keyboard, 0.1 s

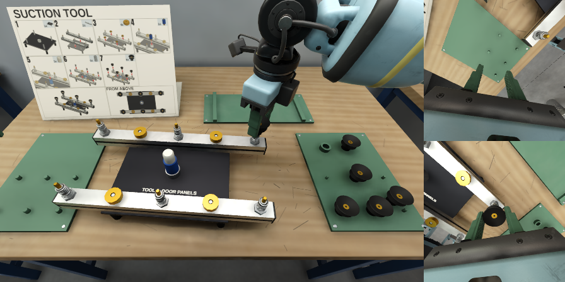R 100 296 298, 0 100 0, 60 0 80, 42. L -389 264 217, 0 100 0, 37 0 -93, 46. Base. Head 0 50. Camera 1281, 0 76 65, 100 0 0

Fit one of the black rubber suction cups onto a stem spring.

R> r1 z16
